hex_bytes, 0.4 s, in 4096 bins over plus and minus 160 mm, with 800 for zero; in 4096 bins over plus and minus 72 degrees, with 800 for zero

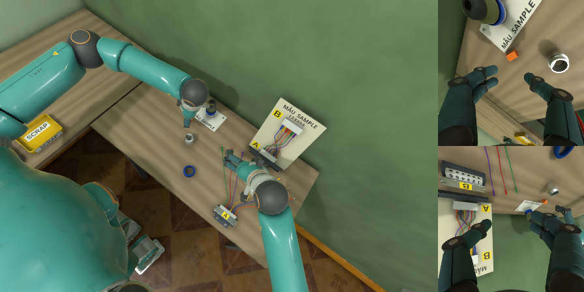R 153 629 240, -7 76 65, -98 -19 12, 66, tips 0 -42 145, 12 41 147, -12 41 147. L -32 693 437, -12 94 33, -4 33 -94, 44, tips 0 31 146, 12 -30 146, -12 -30 146. Camera 794, 11 91 40, 99 -12 0

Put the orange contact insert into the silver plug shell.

80080080080080080079E8008008008008008008008008008717908E486A7B5C8FA66800800800800800800800800800
